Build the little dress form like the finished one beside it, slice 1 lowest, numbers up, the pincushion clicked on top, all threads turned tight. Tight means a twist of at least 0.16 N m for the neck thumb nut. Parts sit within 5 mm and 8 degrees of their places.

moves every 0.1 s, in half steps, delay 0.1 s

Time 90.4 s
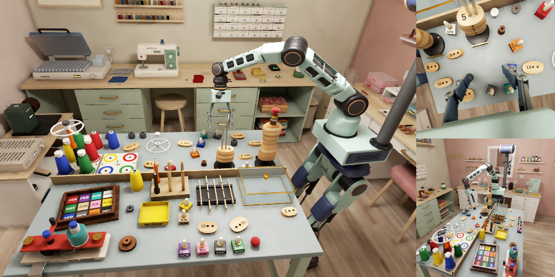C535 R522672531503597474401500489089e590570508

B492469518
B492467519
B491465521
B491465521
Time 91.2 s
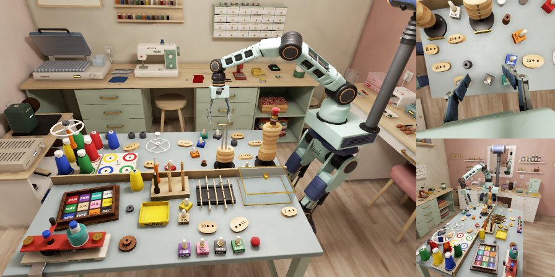C535 R522672543506597475403500477089e592570528

B490461524
B490461524
B489460524
B489460523
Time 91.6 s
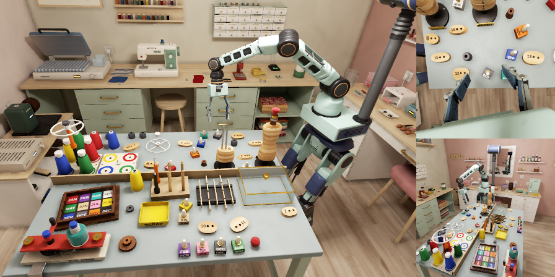C535 R521672550508597475405500470089e592570540

B490461523
B490462523
B490462523
B490463522
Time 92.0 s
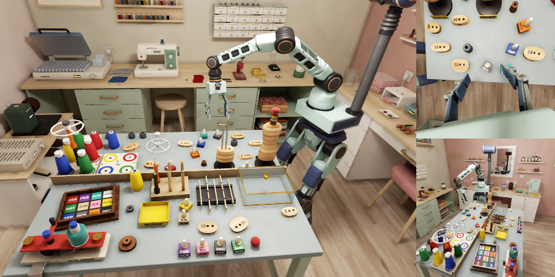C535 R520672557509597476407500463089e591570552

B491465521
B491465521
B491467520
B492469519
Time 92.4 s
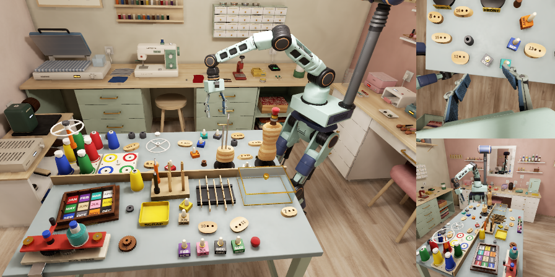C535 R518672564511597476410500457089e589570564

B492471517
B493472516
B493475515
B494477514
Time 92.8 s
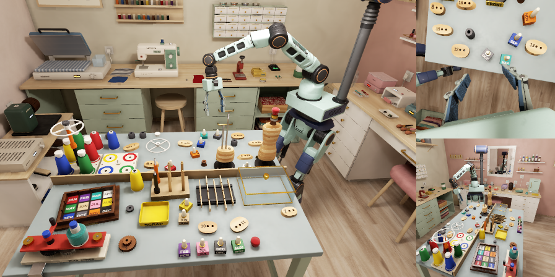C535 R516672569512597477412500452089e588570573

B494479513
B495481511
B496484509
B496487508
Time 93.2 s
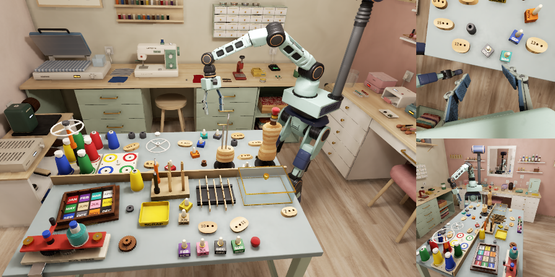C535 R515672573513596477414500448089e586570579

B497489507
B498492505
B498495503
hold
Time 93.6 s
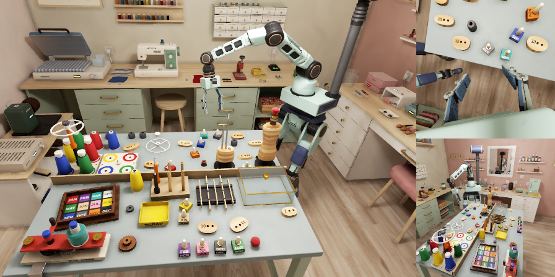C535 R514672574514596478415500447089e585570582

B500498501
B501497503
B502495506
B502492509
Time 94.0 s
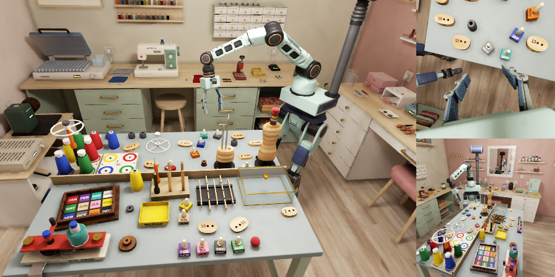C535 R514672574514596478416500446089e585570583

B503489512
B503487514
B504485517
B505483520
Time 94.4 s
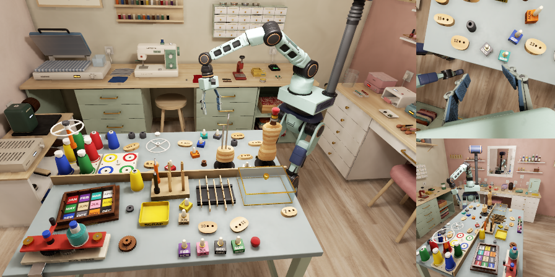C535 R512672572515597478418500443089e582570583

B506480523
B507478525
B507476527
B508473529
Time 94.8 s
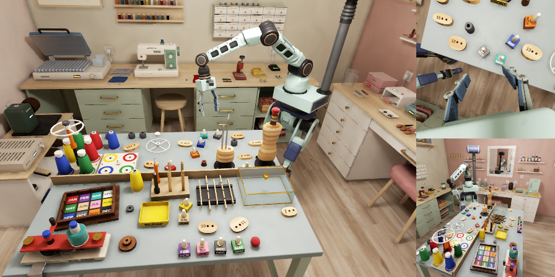C535 R508672568516597479422500438089e578570584

B508471531
B509471533
B509470535
B510467537
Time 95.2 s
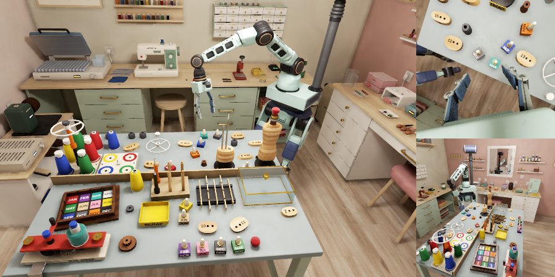C535 R503672562518597481428500431089e571570584

B510466538
B511464540
B512464541
B512463542
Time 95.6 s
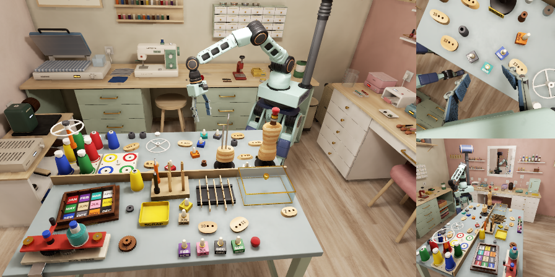C535 R498672553520597483436500423089e563570583

B512462543
B512461544
B512461544
B512461544
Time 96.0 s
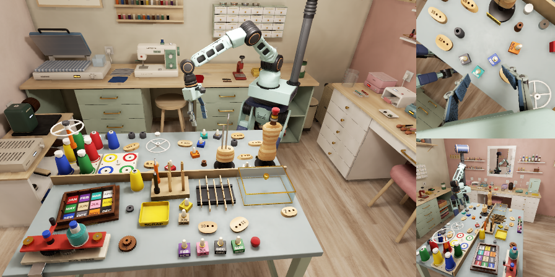C535 R494672543522597486447500415089e554570581

B512461544
B512461544
B512461544
B512461544
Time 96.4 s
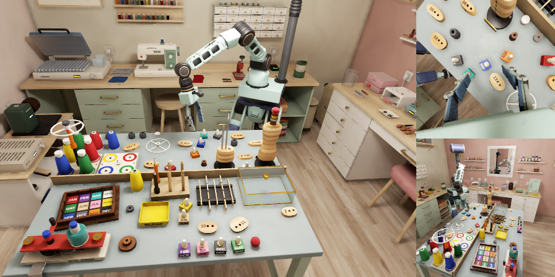C535 R491672532524597489459500409089e546570578

B512463543
B512463542
B511464540
B511464540
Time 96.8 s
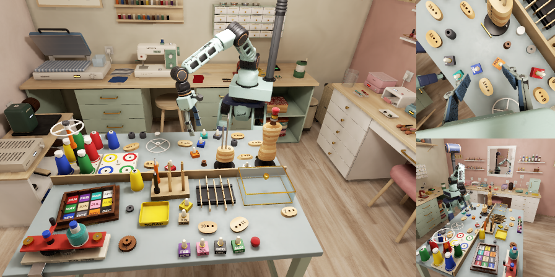C535 R490672521525597492471500404089e538570574

B511466539
B510467538
B509469535
B509471533
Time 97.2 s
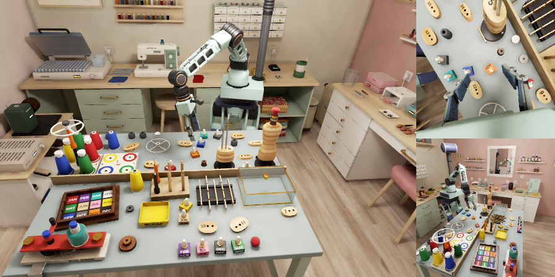C535 R489672511526597495483500401089e531570569

B509472532
B508474529
B507476527
B506478524
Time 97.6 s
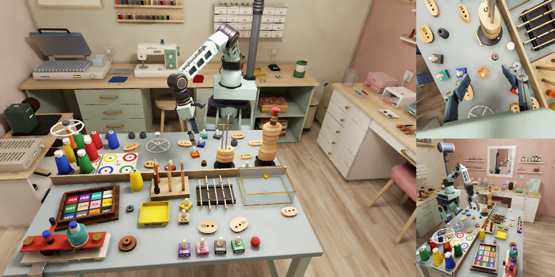C535 R490672503526597498493500400089e526570565

B506480522
B505483520
B504485518
B503487514
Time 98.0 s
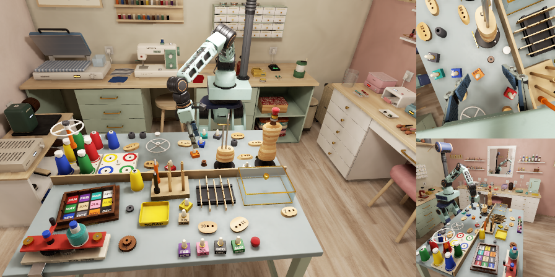C535 R491672497526597500500500400089e523570561

B503489511
B502492509
B502495506
B501497503
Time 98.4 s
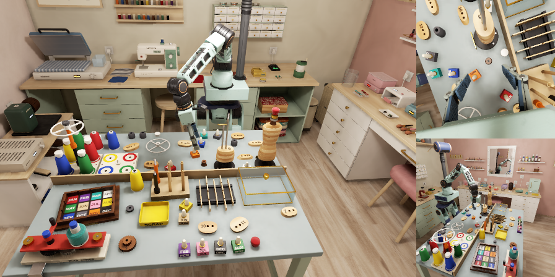C535 R492672494526596501503500400089e521570559

hold
hold
hold
hold
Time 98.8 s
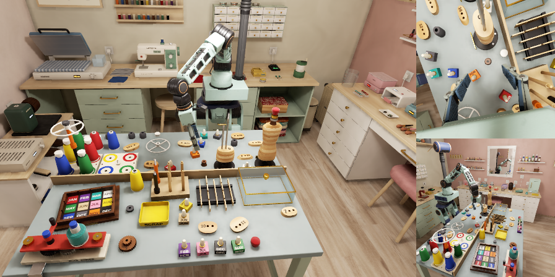C535 R492672494526596501504500400089e520570559

hold
B500502500
B500509499
B501515499
B501517499
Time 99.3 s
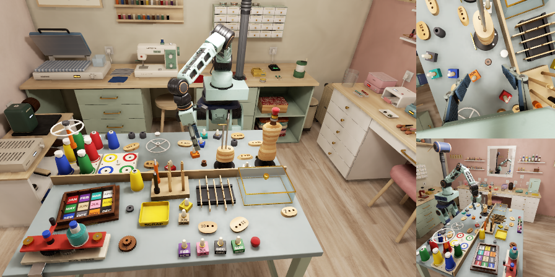C535 R493672494526596501504500400089e522570559

B500513499
hold
hold
hold
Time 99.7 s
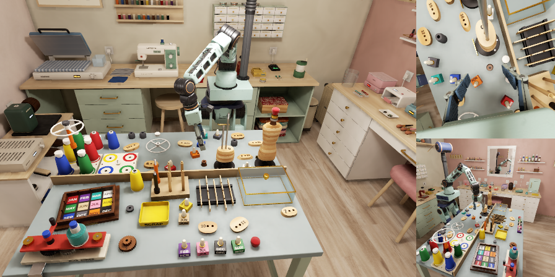C535 R499672494526597501504500400089e527570560

hold
hold
hold
R479506496500500507500
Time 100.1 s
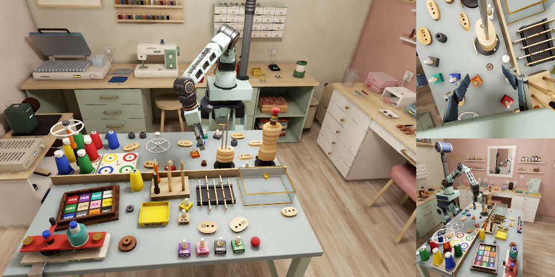C535 R498672494526596501504500400089e527570560

R455514493499502516500
R432522493499502525500
R415524492499502532500
R411524492501502533500
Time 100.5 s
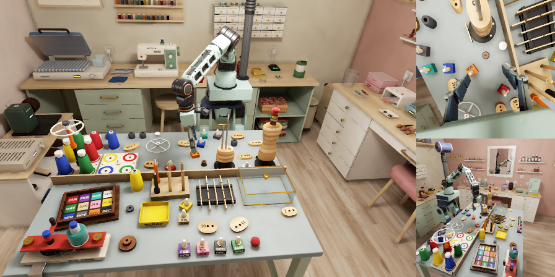C535 R487675493513599500503500400089e527572558

R406526491499502535500
R406526491498502534500
R405526493499504535500
R406526491499504535500
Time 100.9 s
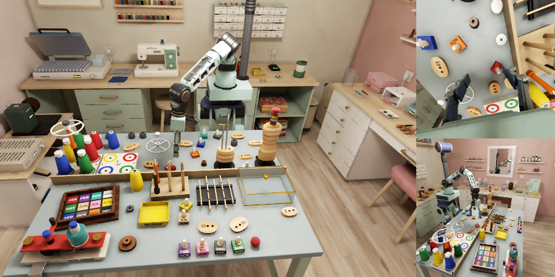C535 R467680491488599500501500400089e528578554

R406526491499502535500
R408524492499502535500
R413522493499502535500
R433518494499502528500e510548480
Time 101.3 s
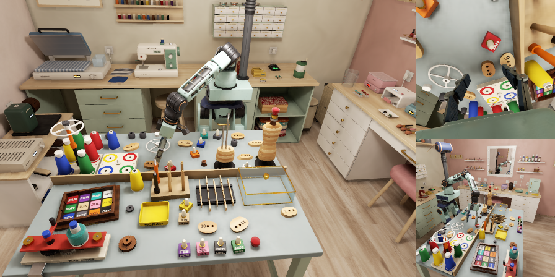C535 R446686489463593501499500400089e528588549

R453514497500502519500e506538487
R473506498498500511500e504520493
hold
hold
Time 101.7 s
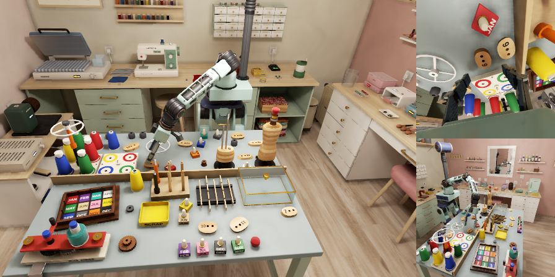C535 R437688488452588500498500400089e529596547

hold
R500502500500500500472
hold
hold
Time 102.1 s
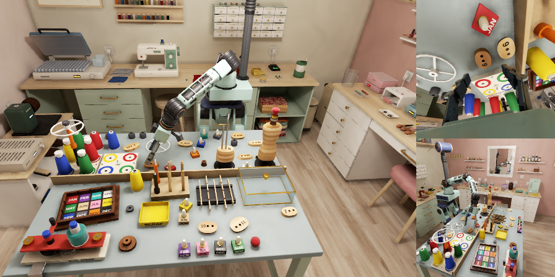C535 R438688488452588500498499400084e529596547

hold
hold
hold
R500504500
R500518500
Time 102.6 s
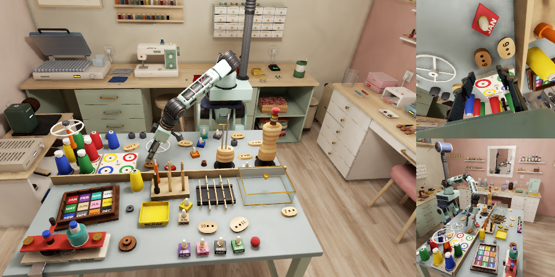C535 R438688488452588500498499400061e529596547

R502536501
R503544499
R500542500
R498532499
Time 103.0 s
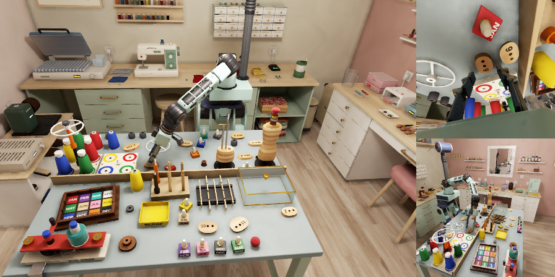C535 R438694488452588500498500400061e529599546

R500520500
hold
R500502500
hold
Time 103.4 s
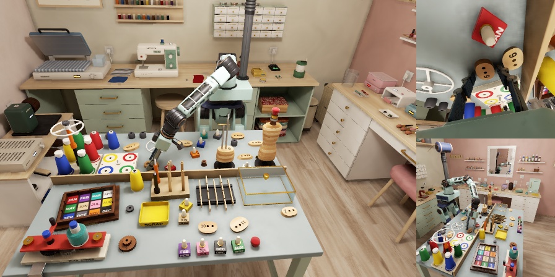C535 R438699488452588500498500400061e528602545

hold
R500500500500500500483
hold
hold
R500500500
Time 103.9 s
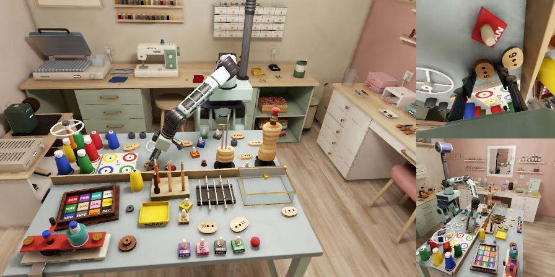C535 R438699488452588500498500400055e528602545

hold
hold
R500496500500500500492
R503474499500498500500
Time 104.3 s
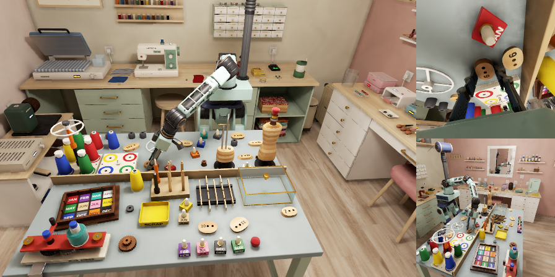C535 R438699488452588500498499400049e528602545

R507450500502494501500
R519442500500482500500
R529450499500470500504
R533458499500464500500
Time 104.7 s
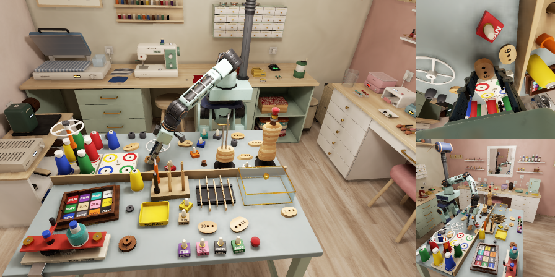C535 R441689488452588495508499400048e531594547

R533462499503464499500
R534464498503464499500
R534466498500464500500
R533464499500464500500
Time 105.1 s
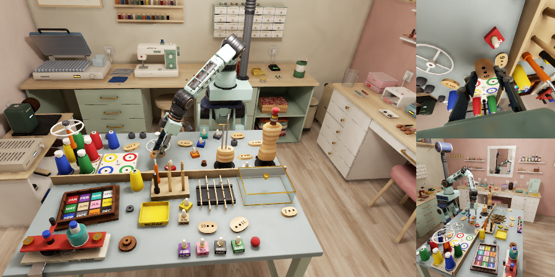C535 R448681488455588483536501407049e534579553

R532464501501464498500
R533466499501464498500
R534466498501464498500
R534464498501464498500
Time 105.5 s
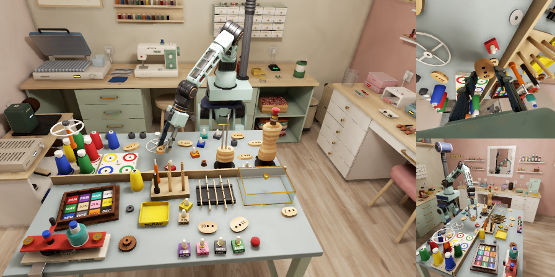C535 R456674488461588472560501420049e532566562

R533464499501464498500
R533464499500464500500
R533466499498464499500
R534466498499464497500
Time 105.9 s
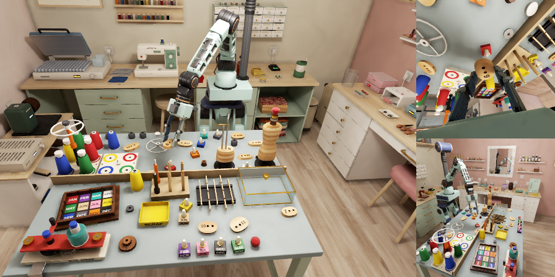C535 R463666488471588463580501439049e527556572

R534464498501464498500
R535466501500464500500
R535464501500464500500
R533464499500464500500
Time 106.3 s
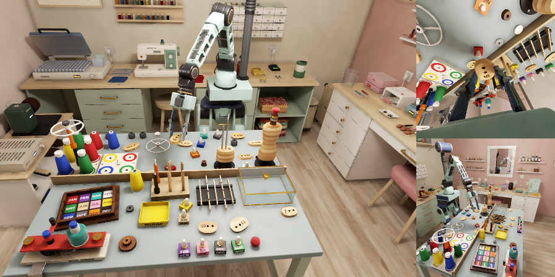C535 R471658488482588456593501463049e521549581

R534464498501462498500
R536464499499462497500
R535466501498464499500
R533464499500464500500
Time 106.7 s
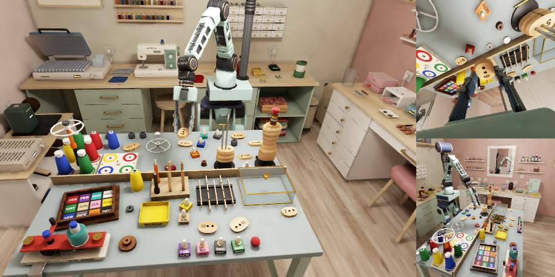C535 R478651488495588453600501490049e516546589

R536464499501462498500
R536466499501462498500
R533466499500464500500
R535466501500464500500
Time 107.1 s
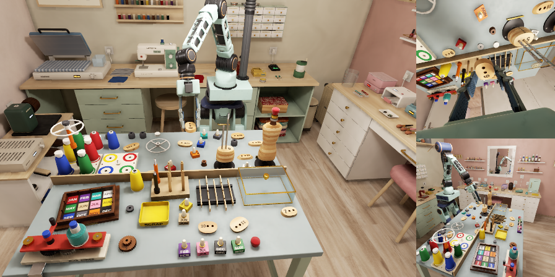C535 R486643487508589454598501519049e513544593

R535468501500464500500
R533470499500464500500
R533470499499464497500
R535470501499464497500
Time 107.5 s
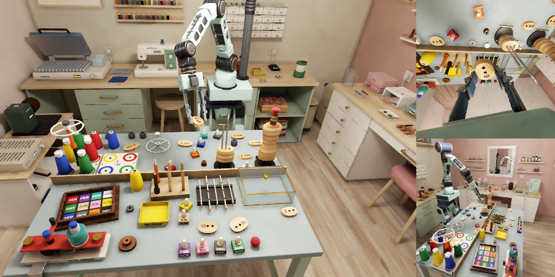C535 R494636487520589458589501545049e511544594

R535470501500462500500
R533472499500464500500
R535474501500464500500
R535474501500464500500
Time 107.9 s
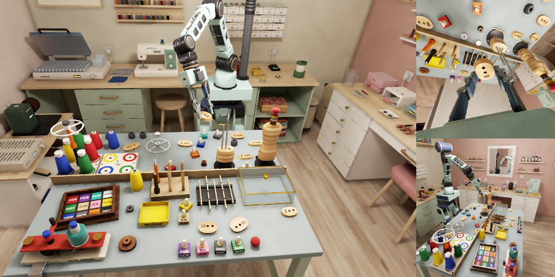C535 R501629487531589466574500568049e509546592

R535474501501464498500
R533478499501464498500
R535478501500464500500
R535482501500464500500
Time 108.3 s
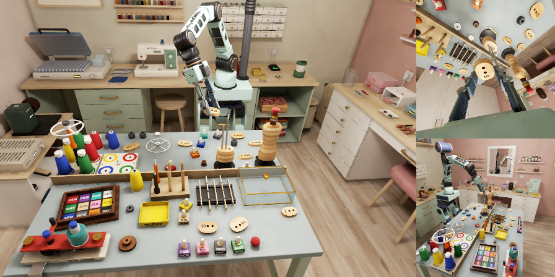C535 R509624488540589476552500586049e507549588

R534484502500462500500
R533488499501464498500
R535490501501464498500
R535490501498464499500
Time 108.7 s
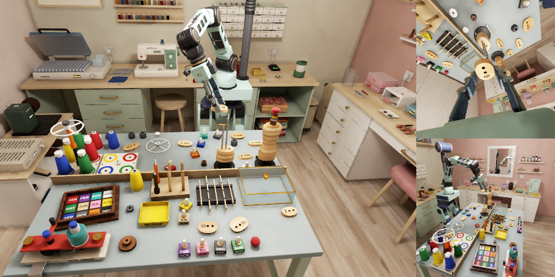C535 R517620488545589488526500597049e506553582

R531492500498468499500
R519496500500480500500
hold
R499500502500498500500
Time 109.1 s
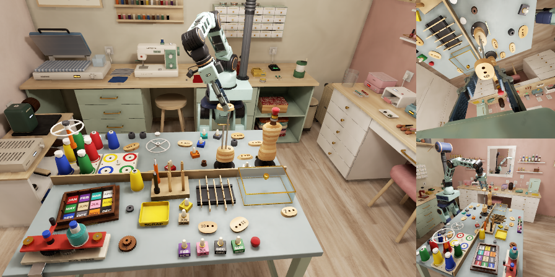C535 R522619488546589497507500600049e507557576

hold
R500500500
R503500499500498500500
R513498501500488500500
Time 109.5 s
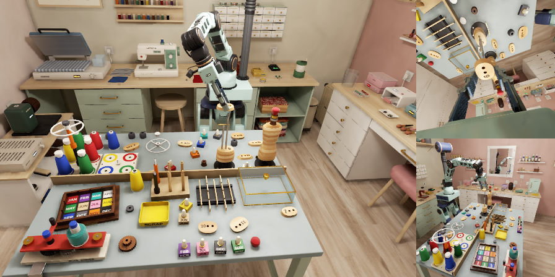C535 R522619488546589497506500600049e507558576

R523502500500478500500
R519514500500480500500
R510524499500488500500
R503518499
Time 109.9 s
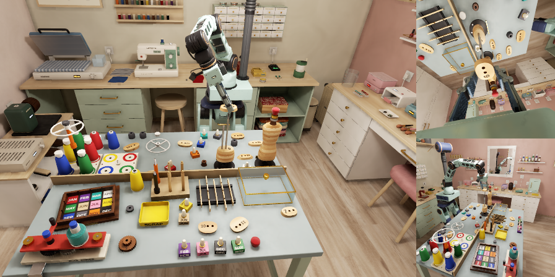C535 R526621488546589503493500600049e508560573

hold
hold
hold
R499504502
R501510503
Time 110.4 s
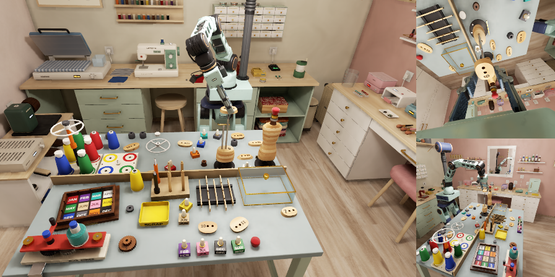C535 R526623488546589504492500600049e507561572

R502514501
R501516498
R500520500
R500524500
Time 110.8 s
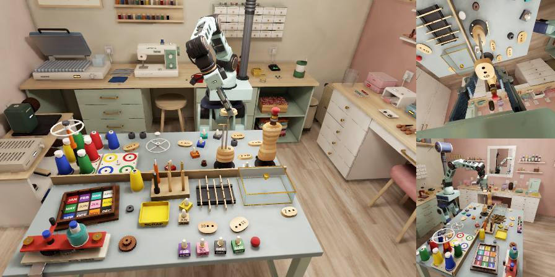C535 R526626488546589503492500600049e507561573

R498524499
R498524499
R500518500
R500512500
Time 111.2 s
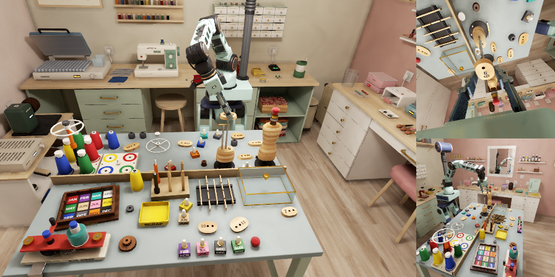C535 R526631488546589504492500600049e506561572

hold
R502502501
hold
R502500504
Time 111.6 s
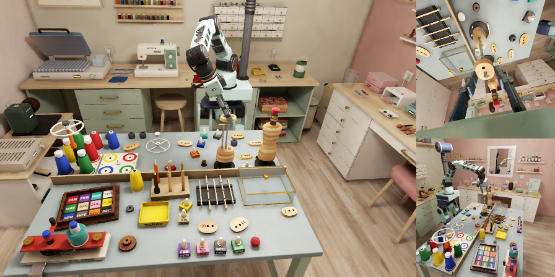C535 R526633488546589504492500600049e506561572

hold
R502502504
R501502503
R500504500
